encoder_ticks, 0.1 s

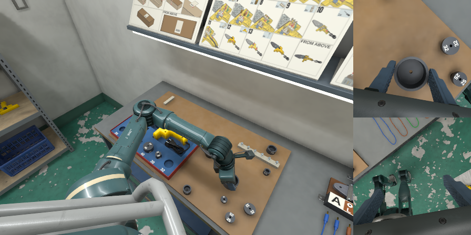R joints -16 135 41 96 -44 100 -148, 382 -292 1159, 0 0 -100, 0 -100 0, 110. L joints 93 51 -94 114 -98 70 27, 470 155 887, 27 -21 -94, -61 -79 0, 59. Torso joints 310. Base. Camera 152 -43 1561, 30 64 -71, 89 -46 -4
1870,3588,2510,3136,1543,3182,369,110,3104,2629,980,3350,929,2841,2357,59,310,0,0,2048

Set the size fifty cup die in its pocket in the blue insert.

1871,3588,2510,3136,1544,3182,370,110,3134,2697,1007,3392,977,2876,2319,48,310,0,0,2048
